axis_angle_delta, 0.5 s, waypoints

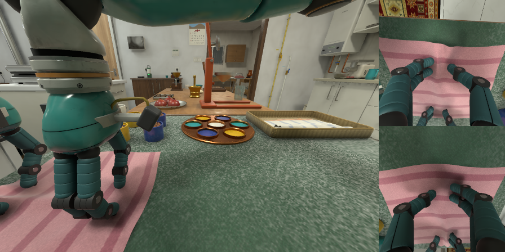R 331 115 18, 0 0 -100, -100 -1 0, 25, tips 0 -19 145, 12 23 147, -12 22 147. L 334 271 17, -1 -1 -100, 100 -1 -1, 26, tips 0 19 145, 12 -23 147, -12 -26 147. Base. Head 0 22. Camera 188 0 180, 93 0 -37, 0 -100 0

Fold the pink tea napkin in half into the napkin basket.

right position: 0.4 0.0 -0.4; rotation: -0.20 -0.94 -0.27 0.6; gripper: 1.2; thumb: 0.0 1.0 -0.3; index: 0.0 -0.7 -0.3; middle: 0.0 -0.9 -0.3
left position: 0.4 0.0 -0.3; rotation: -0.13 -0.99 -0.06 0.5; gripper: 0.0; thumb: 0.0 -2.0 -0.9; index: 0.0 2.0 -0.6; middle: 0.0 2.2 -0.6
base: 0.0 0.0 0.0
head: 0.1 -0.1
